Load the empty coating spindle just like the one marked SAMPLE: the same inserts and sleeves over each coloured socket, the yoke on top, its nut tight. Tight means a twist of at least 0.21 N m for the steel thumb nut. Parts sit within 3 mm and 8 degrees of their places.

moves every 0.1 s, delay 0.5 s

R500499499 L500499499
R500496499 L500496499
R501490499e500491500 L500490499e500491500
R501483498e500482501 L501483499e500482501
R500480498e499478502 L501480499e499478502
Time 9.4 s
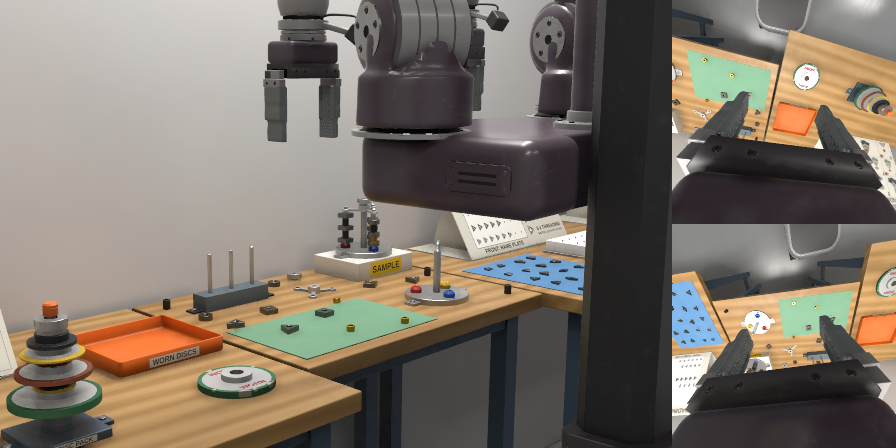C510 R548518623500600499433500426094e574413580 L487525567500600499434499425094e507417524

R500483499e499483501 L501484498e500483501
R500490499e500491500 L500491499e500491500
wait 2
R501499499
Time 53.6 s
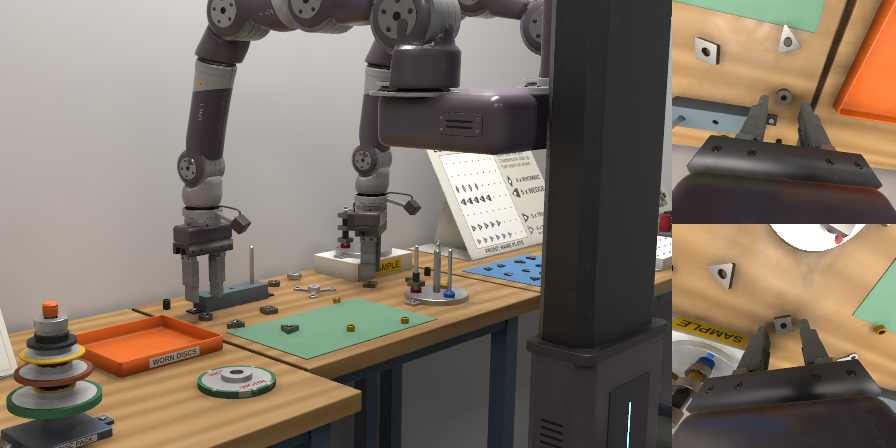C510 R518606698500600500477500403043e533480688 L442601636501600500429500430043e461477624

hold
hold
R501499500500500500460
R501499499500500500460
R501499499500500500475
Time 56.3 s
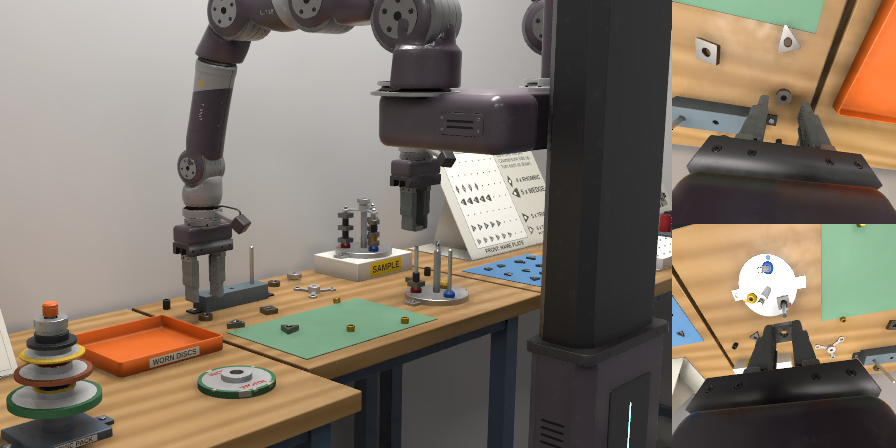C510 R538577677500600500429500430025e542450675 L442601636501600500429500430043e461478624

hold
hold
hold
R503502497 L501506499
R504505496 L501512500
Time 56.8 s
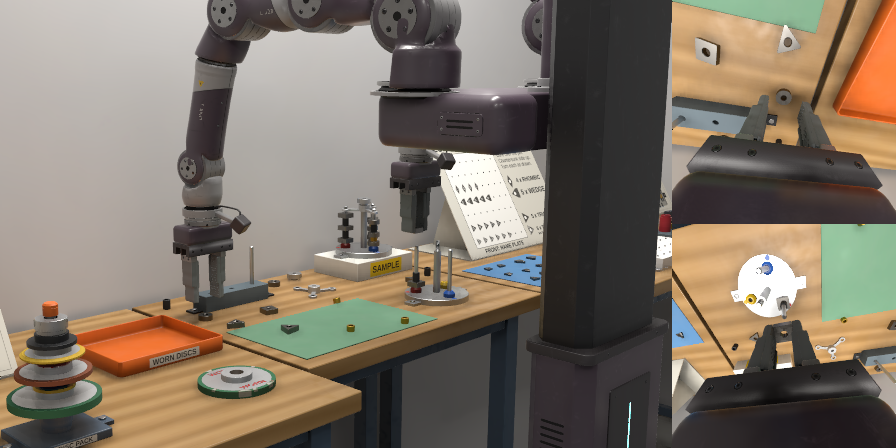C510 R538577677500600500429500430025e542450675 L442601636501600500429500430043e461478624

R503509496 L502516500
R503512497 L501516500
R503511497 L502513499
R502507498 L502508499
R502506498 L501503500
R502506499
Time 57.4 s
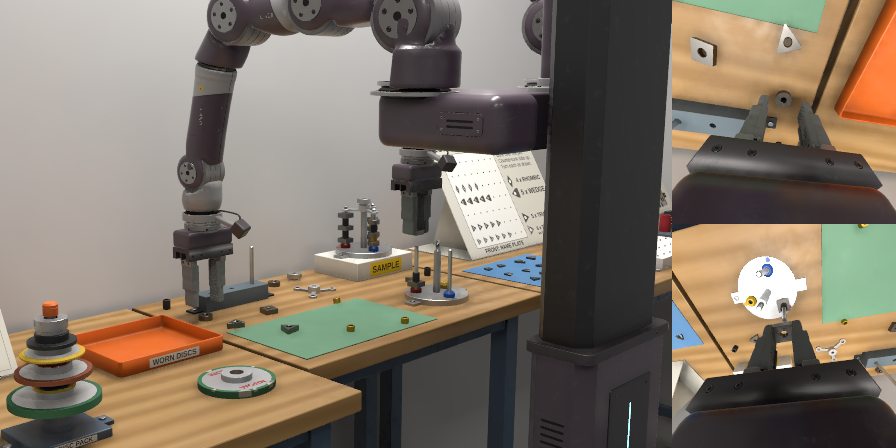C510 R538579676500600500429500430025e541453675 L442605636501600500429500430043e461482624

R502504500
R501501500
hold
hold
R501503501 L501499500500500501460
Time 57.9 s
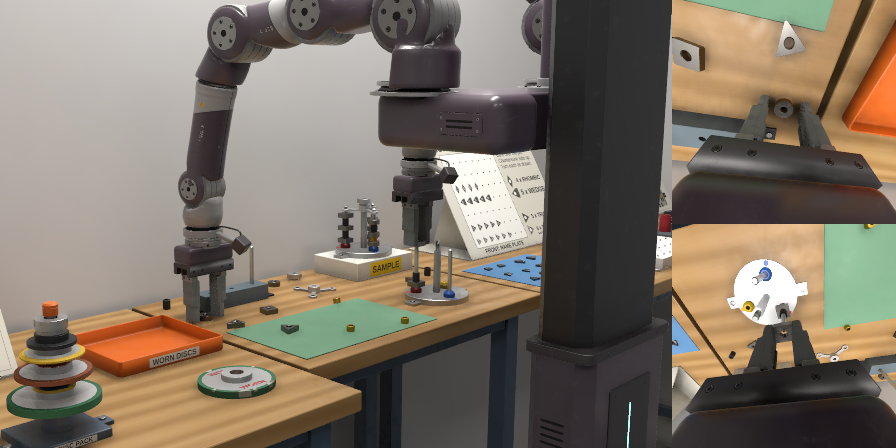C510 R539584675500600500429500430025e539458675 L442610636501600500429500430043e462486624

R501508501 L501499500500500501460
R501514501 L501499500500500500463
R502518500
R502519499
R501517499
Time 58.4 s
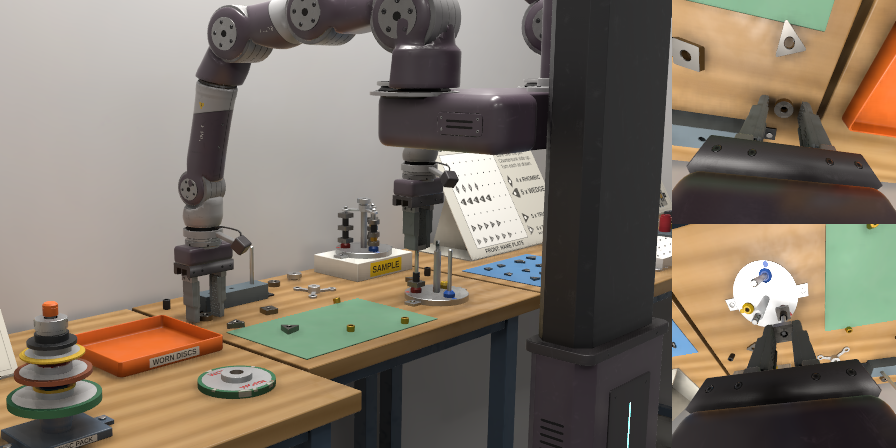C510 R539586675500600500429500430025e539459675 L442610636500600500429500430037e462486624

R501511500
R501505500
R501501500
R502500499
hold
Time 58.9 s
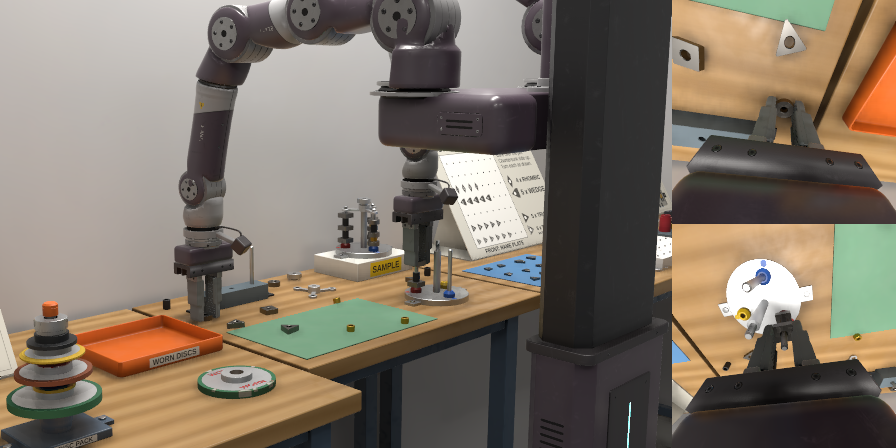C510 R539595675500600500429500430025e537468677 L442610636500600500429500430024e462486624

hold
hold
hold
R501500500500500500510 L502493500
L505486500
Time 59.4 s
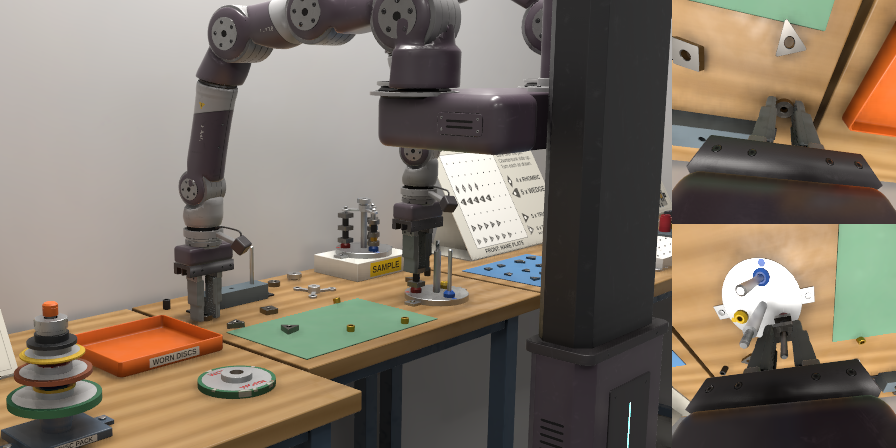C510 R539597675500600500429500430025e536470677 L442610636500600500429500430024e462486624

L517479504
R501498499 L530475508
R502493500 L542476512
R502485500 L548480514
R501473500 L551483514
R502465500 L552484514
R506464502 L552485515
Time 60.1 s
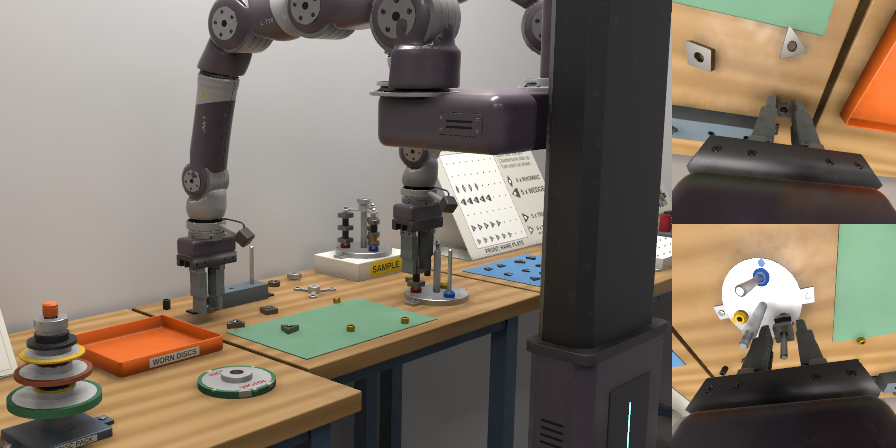C510 R539597675500600500429500430035e536470677 L446604637500600500429500430024e464477627

R514469506500500500495 L551486515
R528478512 L551486516
R540487518 L552486516
R548497521 L553487516
R550503522 L553487516
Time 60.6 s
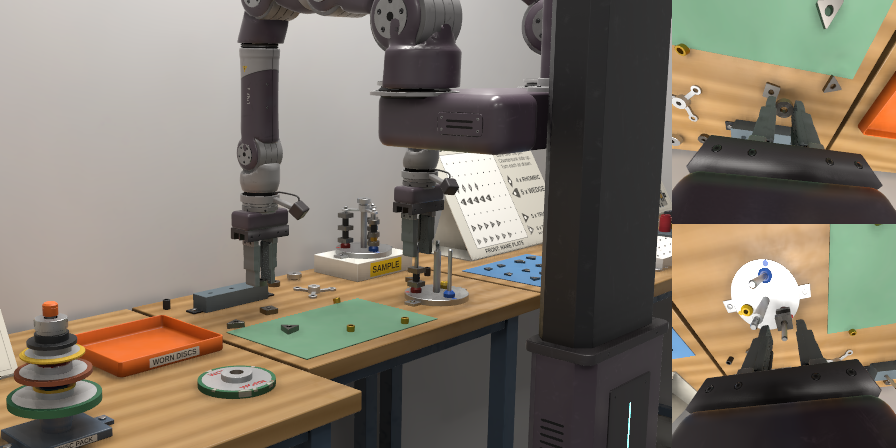C510 R540585676499600500429500430035e540456676 L471594644500600500429500430024e479466640

R550507521 L552487515
R550510521 L552487514
R549513520501500498500 L552487514
R549514521 L552487514
R548515520 L551487514
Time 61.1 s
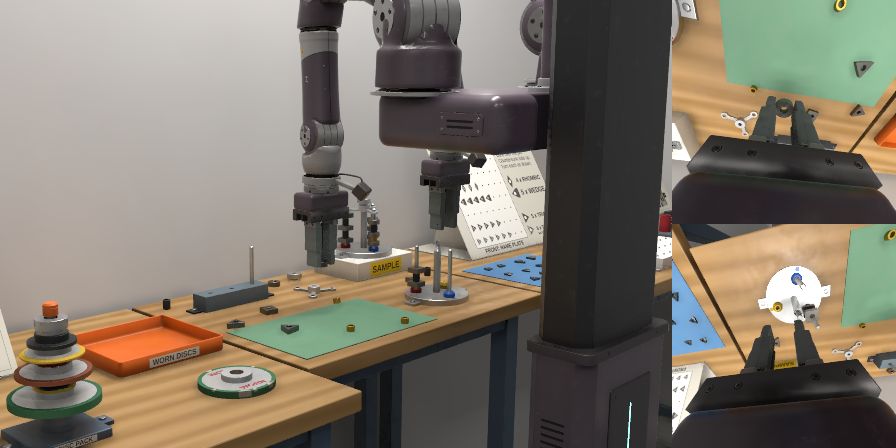C510 R557577683499600499429499430030e556451690 L498587652499600500429499430024e503459650

R546516518 L551487515500500499500
R539514516 L550487515
R532512513 L548488515
R522509508 L540491512
R513505505 L530495508
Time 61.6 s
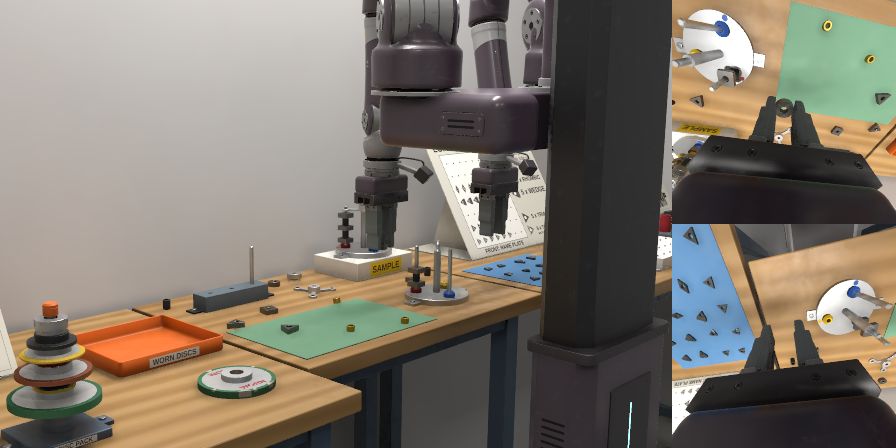C510 R583583695499600499429498430030e584458706 L525581660500600500429500430024e528453653

R505502502 L518501504
R501500500 L508505501
L502504500
hold
hold
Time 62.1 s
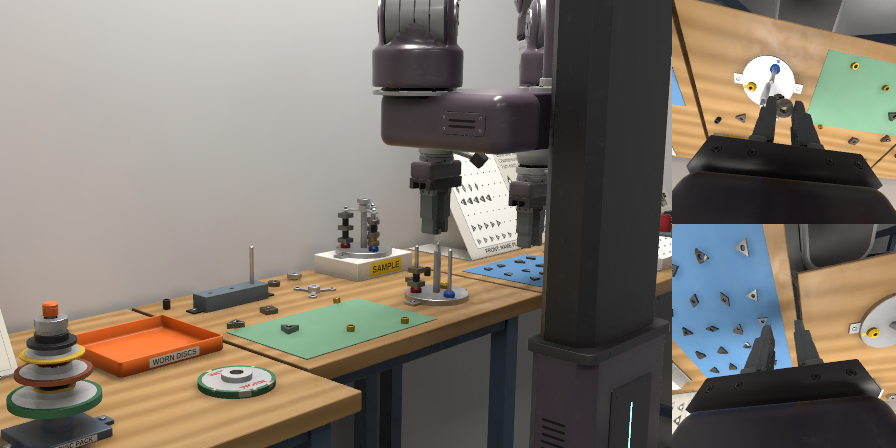C510 R600590702499600499429499430030e601464709 L548576667499600500429499430024e546450650

hold
hold
hold
R499499498 L498500498
hold
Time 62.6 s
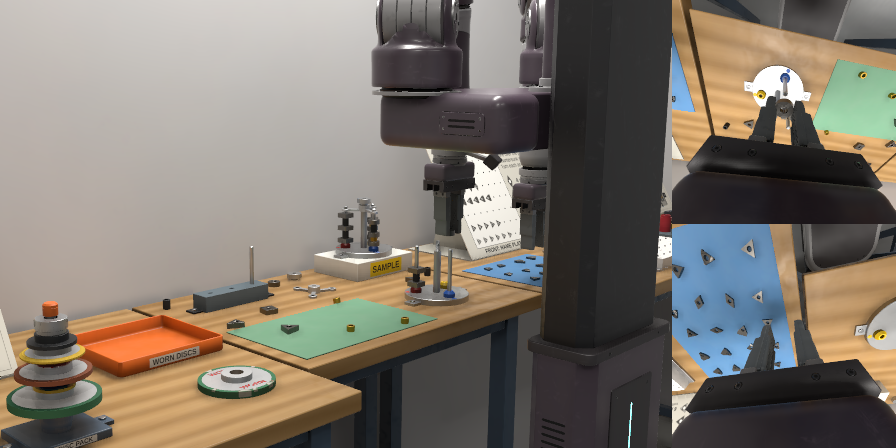C510 R600591702500600500429500430030e601464709 L552577668500600500429500430024e547452651

hold
hold
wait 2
L500499499
hold
hold
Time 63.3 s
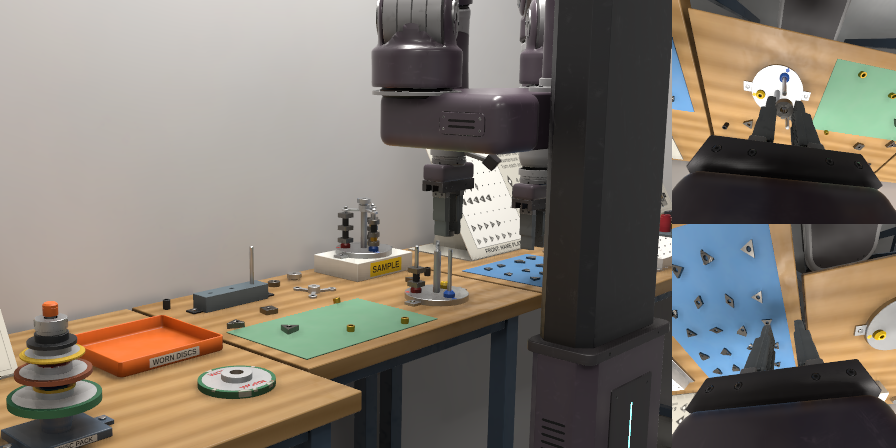C510 R600591702500600500429500430030e601464709 L551578668500600500429500430024e547452651

L501501497
L503505496
L503509496
L503512497
L502510498
L501507497
L501506498
L500506498
L500504499
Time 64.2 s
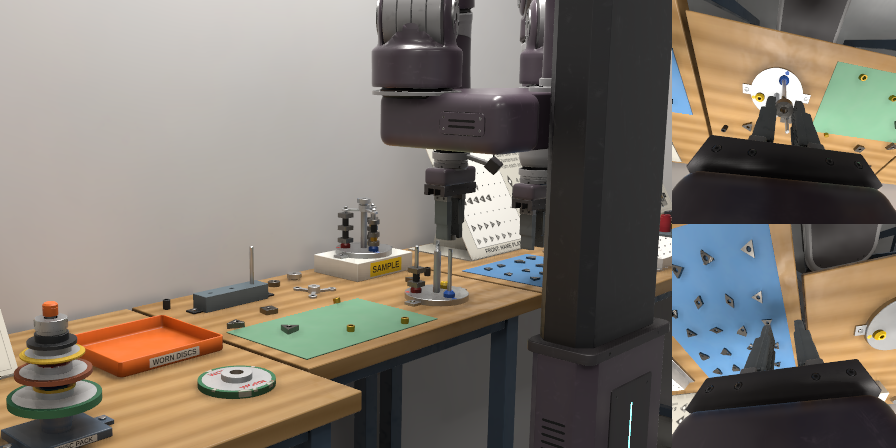C510 R600591702500600500429500430030e601464709 L552581667500600499429500430024e549456652

hold
hold
hold
L500503499
L500509499
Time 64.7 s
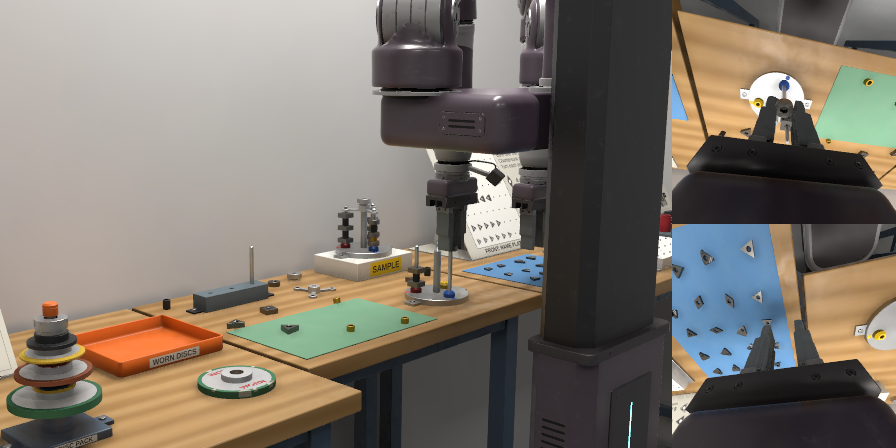C510 R600591702500600500429500430030e601464709 L553585666500600499429500430024e549459653

L500516499
L500520499
L499524498
L499526498
L500524499
L500519499
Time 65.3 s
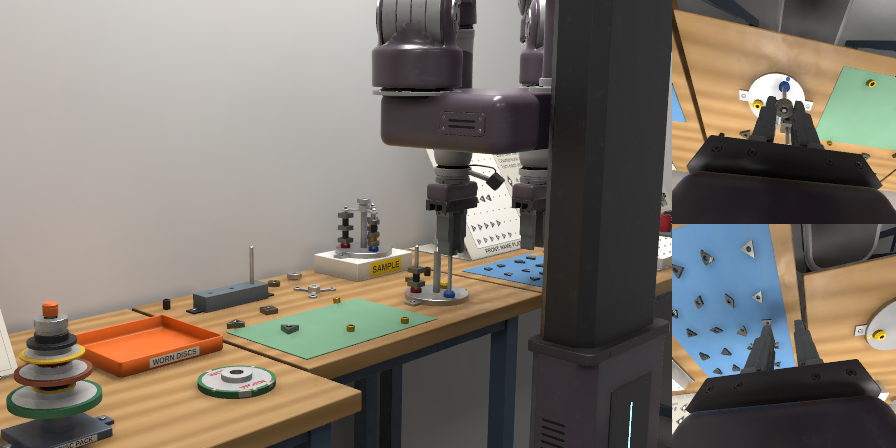C510 R600591702500600500429500430030e601464709 L553588667500600499429499430024e550463654

L500512498
L500506498
hold
hold
L500499499
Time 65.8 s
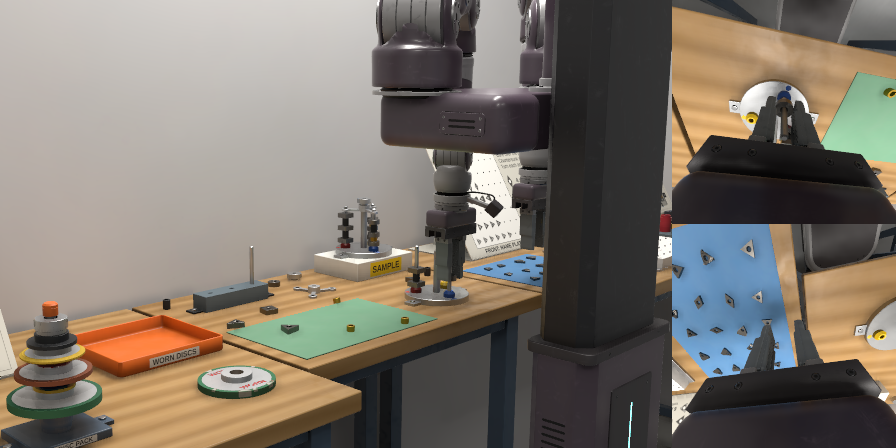C510 R600591702500600500429500430030e601464709 L553601667500600499429499430024e550475655

hold
L500499499500500500510
hold
hold
hold
L499498499
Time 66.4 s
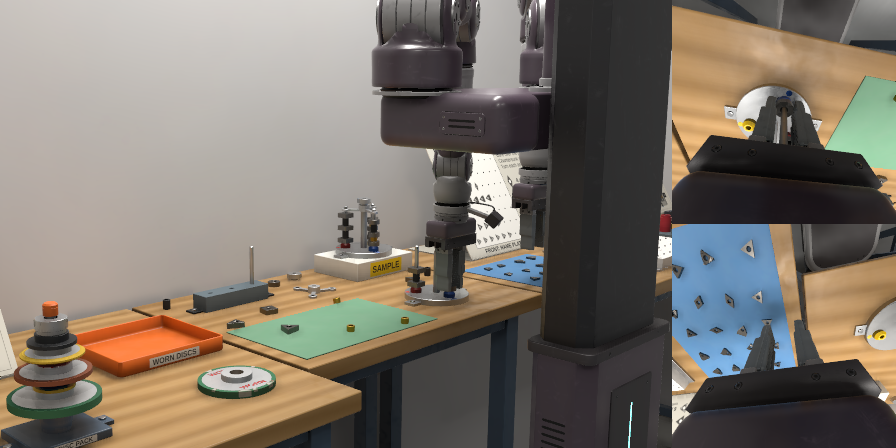C510 R600591702500600500429500430030e601464709 L553604666500600500429500430024e550477656

L499492499
L500484499
L500471498
L500460498
L500455498500501500500
L498457495500503500497
L492467487500506500500
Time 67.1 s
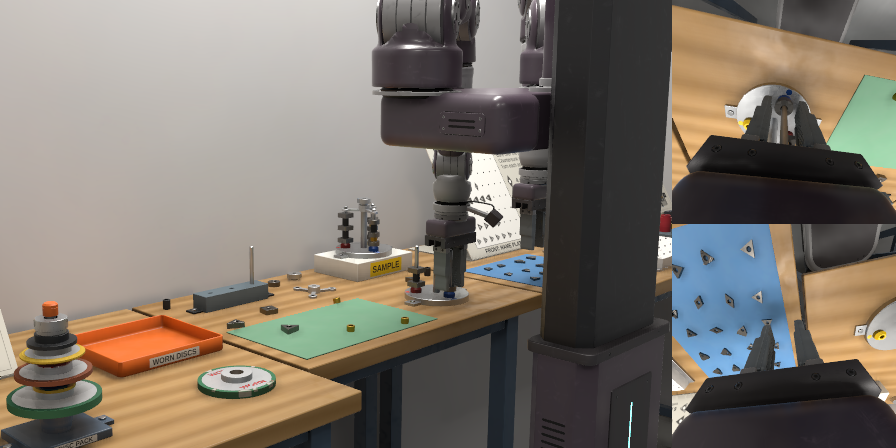C510 R600591702500600500429500430030e601464709 L553601667500600500429500430034e550474655

L485480477499508500500
L478497466499512500500
L474511459499515500500
L473520456500516500500
L473524457500516501500
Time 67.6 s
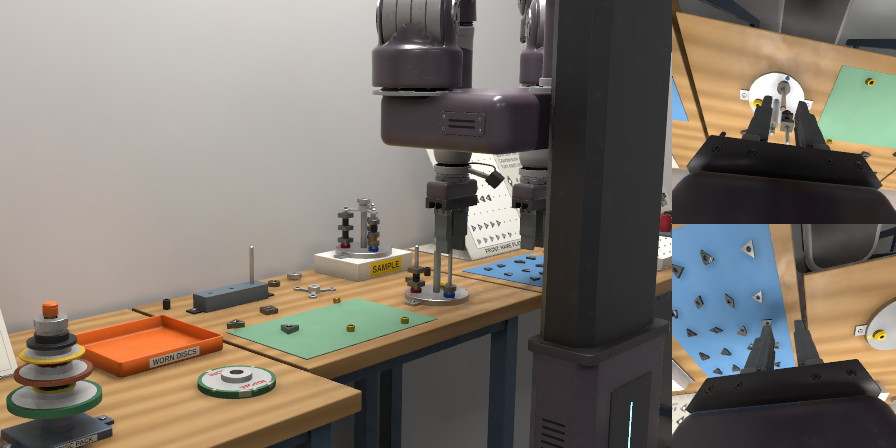C510 R600591702500600500429499430030e601464709 L552581665500600501427501432031e548454651

L474527459500516501500
L475527461500516501500e480537510
L479525467500513501500e480537509
L484523474500509501500
L491518485500505501500
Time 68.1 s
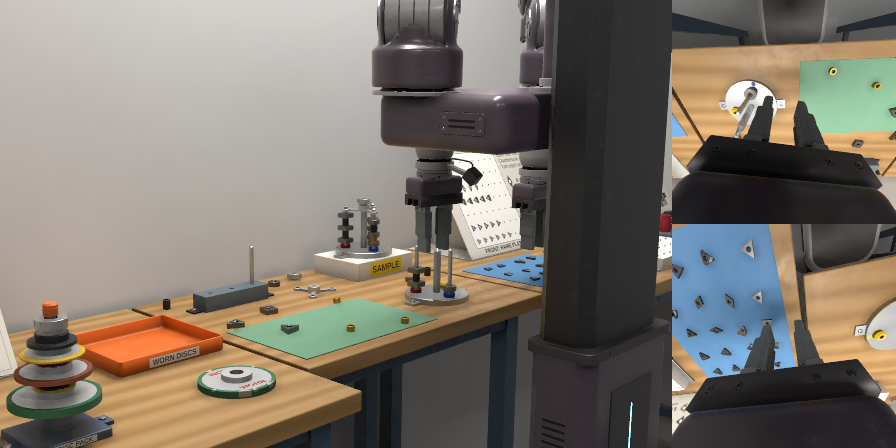C510 R600590702500600500429500430030e601464709 L540584647501600500412501452031e540459652

L497512493500503501500
L500506498
L500502499
hold
hold
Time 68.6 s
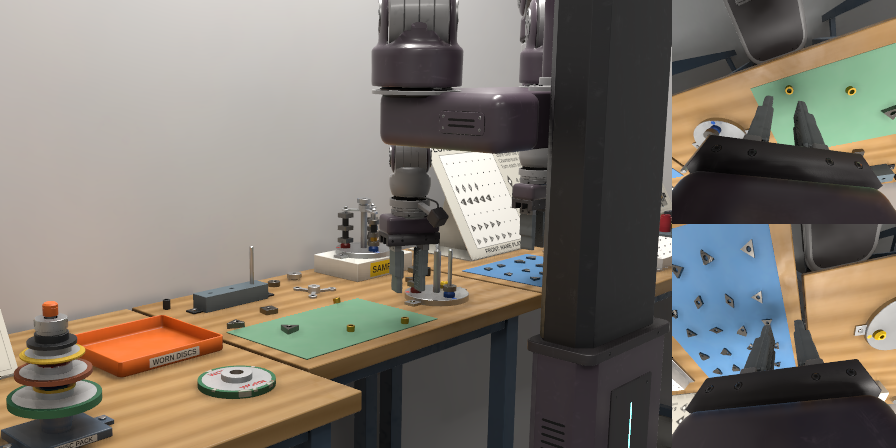C510 R600591702500600500429500430030e601464709 L530598630500600499404500473031e530476656

hold
hold
hold
L500506499
L500512499
L500516499
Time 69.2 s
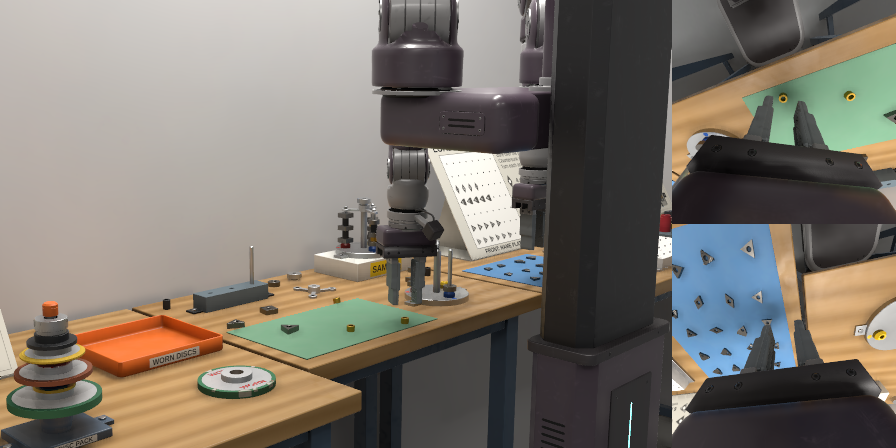C510 R600591702500600500429500430030e601464709 L529600629500600499403499475031e531478656

L500516499
L500512499
L500508500
hold
L500501499
hold
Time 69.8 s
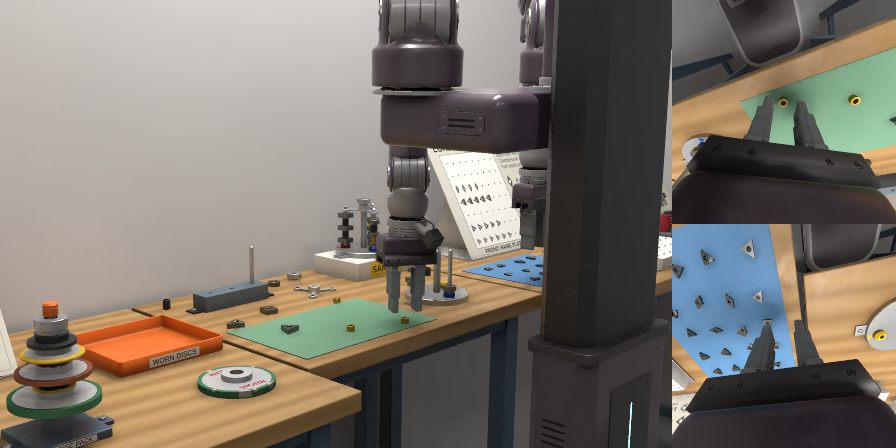C510 R600591702500600500429500430030e601464709 L529606629500600499403499475031e531485656

L500500499500500499469
L500499499
hold
hold
L500496499501499500500
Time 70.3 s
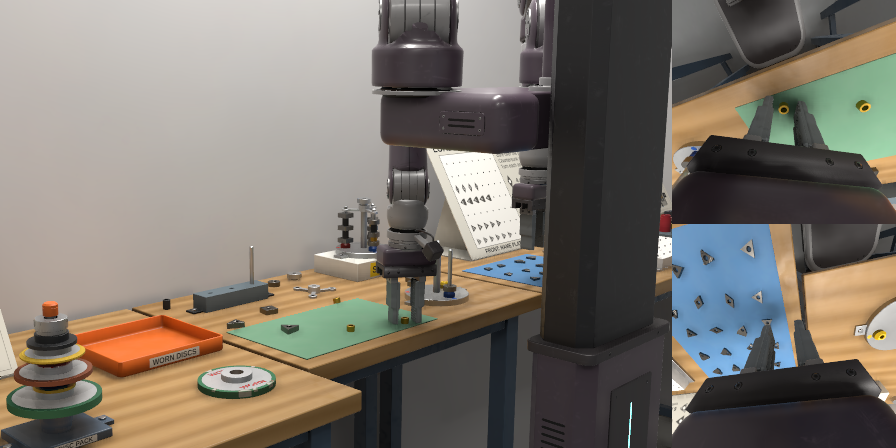C510 R600591702500600500429500430030e601464709 L529609630500600499403499475031e531487656

L501489500
L505479507500496500500
L512471518500491500500
L519466529500487500500
L523464535500485500500
